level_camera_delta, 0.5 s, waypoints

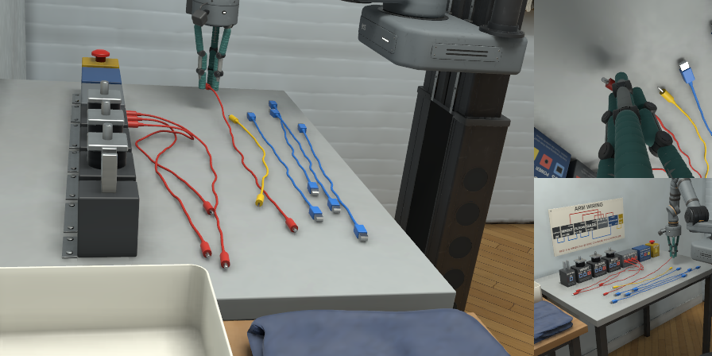R -85 431 1616, -1 100 1, 91 0 42, 18. Base. Camera 495, 4 37 93, 99 -10 0

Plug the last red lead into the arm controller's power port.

R427469449500426500496
